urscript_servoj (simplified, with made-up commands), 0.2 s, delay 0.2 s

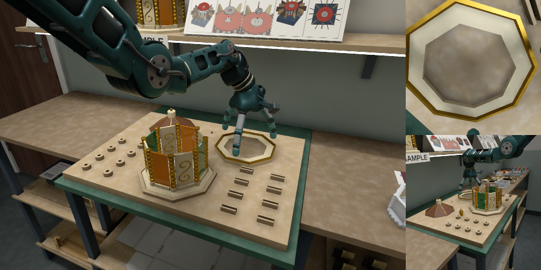R joints 35 37 54 -32 -65 -125, 490 -357 872, 0 0 -100, -11 99 0, 148, tips 0 -86 152, 74 43 152, -73 42 152. Torso joints 752. Base. Camera -156 -240 1242, 87 1 -49, 0 -100 -1
servoj([0.6192, 0.6386, 0.9486, -0.5538, -1.1385, -2.1834])
rq_move(0)
set_thumb([0.000, -0.086, 0.152])
set_index([0.074, 0.043, 0.152])
set_middle([-0.073, 0.042, 0.152])
set_torso([0.752])
set_base([0.000, 0.000, 0.0000])

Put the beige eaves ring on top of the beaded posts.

servoj([0.6202, 0.6715, 0.8878, -0.5609, -1.1136, -2.1671])
set_thumb([0.000, -0.109, 0.135])
set_index([0.095, 0.055, 0.137])
set_middle([-0.095, 0.055, 0.137])
set_base([0.000, 0.000, 0.0004])
